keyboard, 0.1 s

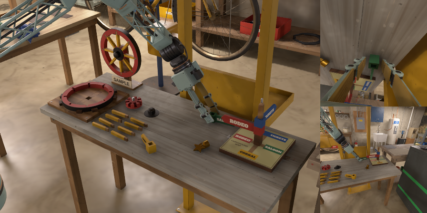R 178 936 1455, 49 82 -29, 50 0 87, 56. Base. Camera 970, -3 52 85, 100 5 0

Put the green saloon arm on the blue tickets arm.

> x36
